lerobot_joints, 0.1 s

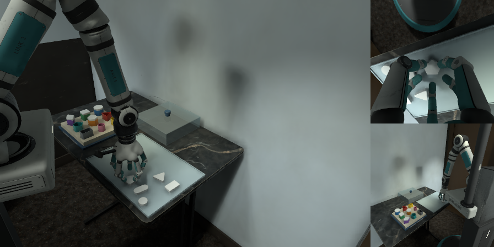R joints -11 28 139 1 13 -30, 384 66 803, -1 0 -100, 77 64 0, 48, tips 0 -32 147, 30 -10 146, 19 26 146, -18 26 146, -30 -10 146. Torso joints 681. Base. Camera 255 -662 1455, 37 77 -51, 91 -41 4
{"j1.pos": -11.1, "j2.pos": 28.3, "j3.pos": 138.7, "j4.pos": 1.1, "j5.pos": 13.2, "j6.pos": -29.7, "grip.pos": 30, "thumb_x.pos": 0.0, "thumb_y.pos": -31.7, "thumb_z.pos": 146.6, "index_x.pos": 30.0, "index_y.pos": -9.5, "index_z.pos": 146.1, "middle_x.pos": 18.8, "middle_y.pos": 26.0, "middle_z.pos": 146.4, "ring_x.pos": -18.3, "ring_y.pos": 25.8, "ring_z.pos": 146.0, "little_x.pos": -30.5, "little_y.pos": -10.2, "little_z.pos": 146.3, "t1.pos": 681.3, "forward.pos": 0.0, "left.pos": 0.0, "turn_left.pos": 0.0}

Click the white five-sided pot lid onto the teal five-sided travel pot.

{"j1.pos": -11.3, "j2.pos": 28.9, "j3.pos": 138.6, "j4.pos": 0.3, "j5.pos": 12.6, "j6.pos": -28.7, "grip.pos": 30, "thumb_x.pos": 0.0, "thumb_y.pos": -31.6, "thumb_z.pos": 146.6, "index_x.pos": 30.0, "index_y.pos": -9.4, "index_z.pos": 146.2, "middle_x.pos": 19.3, "middle_y.pos": 25.6, "middle_z.pos": 146.6, "ring_x.pos": -18.4, "ring_y.pos": 26.1, "ring_z.pos": 146.1, "little_x.pos": -30.8, "little_y.pos": -10.3, "little_z.pos": 146.4, "t1.pos": 681.4, "forward.pos": 0.0, "left.pos": 0.2, "turn_left.pos": 0.0}
